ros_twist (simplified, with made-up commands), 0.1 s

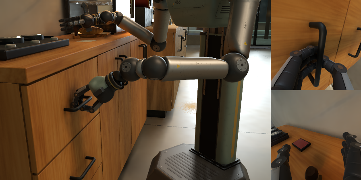R 493 -513 978, 99 -4 -13, -5 -100 -7, 126, tips 0 -75 145, 23 74 147, 0 74 147, -23 74 147. L 662 48 722, 58 -59 -57, -40 40 -82, 0, tips 0 6 144, 23 6 141, 0 -4 145, -23 6 141. Camera 962 888 1019, -52 -81 -27, -84 54 -1

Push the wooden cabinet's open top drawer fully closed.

right_twist: {linear: {x: 0.000, y: 0.000, z: 0.000}, angular: {x: 0.00, y: 0.00, z: 0.00}}
right_gripper: {position: 0.126}
right_thumb: {thumb_x: 0.000, thumb_y: 0.000, thumb_z: 0.000}
right_index: {index_x: 0.000, index_y: 0.000, index_z: 0.000}
right_middle: {middle_x: 0.000, middle_y: 0.000, middle_z: 0.000}
right_ring: {ring_x: 0.000, ring_y: 0.000, ring_z: 0.000}
left_twist: {linear: {x: -0.016, y: 0.016, z: 0.000}, angular: {x: 0.00, y: 0.00, z: 0.00}}
left_gripper: {position: 0.000}
left_thumb: {thumb_x: 0.000, thumb_y: 0.086, thumb_z: 0.041}
left_index: {index_x: 0.000, index_y: -0.071, index_z: 0.020}
left_middle: {middle_x: 0.000, middle_y: -0.077, middle_z: 0.026}
left_ring: {ring_x: 0.000, ring_y: -0.070, ring_z: 0.020}
